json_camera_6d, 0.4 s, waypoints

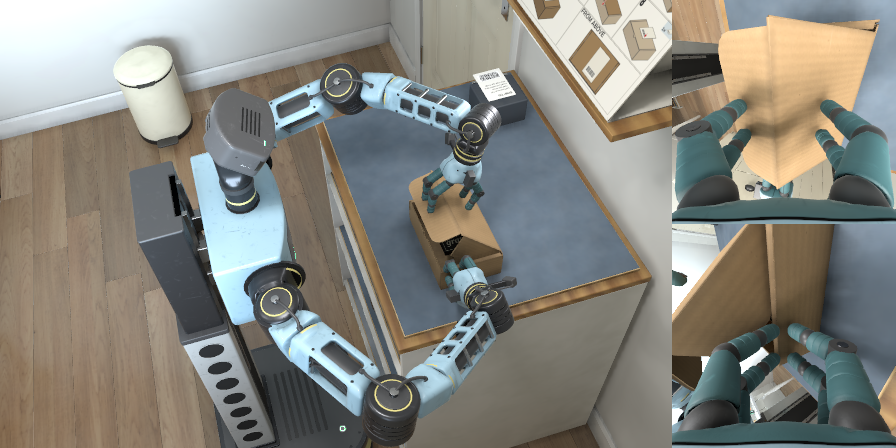R 264 108 1591, -15 -27 95, 22 93 30, 8, tips 18 -12 131, 19 12 131, -19 12 131, -19 -12 131. L 247 -52 1599, -17 66 73, 95 -7 29, 75, tips 19 45 131, 19 -46 131, -19 -46 131, -19 45 131. Base. Camera 1422, -10 -61 -78
{"right": {"position": [0.264, 0.108, 1.591], "rotation": [0.964, -0.253, 0.084, 0.218, 0.929, 0.300], "gripper": 0.008, "thumb": [0.018, -0.012, 0.131], "index": [0.019, 0.012, 0.131], "middle": [-0.019, 0.012, 0.131], "ring": [-0.019, -0.012, 0.131]}, "left": {"position": [0.247, -0.052, 1.599], "rotation": [-0.246, -0.750, 0.614, 0.954, -0.075, 0.291], "gripper": 0.075, "thumb": [0.019, 0.045, 0.131], "index": [0.019, -0.046, 0.131], "middle": [-0.019, -0.046, 0.131], "ring": [-0.019, 0.045, 0.131]}, "base": [0.000, 0.000, 0.000]}

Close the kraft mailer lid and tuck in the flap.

{"right": {"position": [0.265, 0.109, 1.593], "rotation": [0.966, -0.248, 0.074, 0.217, 0.933, 0.288], "gripper": 0.005, "thumb": [0.019, -0.009, 0.131], "index": [0.019, 0.013, 0.131], "middle": [-0.019, 0.012, 0.131], "ring": [-0.019, -0.009, 0.131]}, "left": {"position": [0.260, -0.043, 1.617], "rotation": [-0.246, -0.748, 0.617, 0.959, -0.095, 0.267], "gripper": 0.075, "thumb": [0.019, 0.045, 0.131], "index": [0.019, -0.046, 0.130], "middle": [-0.019, -0.046, 0.131], "ring": [-0.019, 0.046, 0.131]}, "base": [0.000, 0.000, 0.000]}
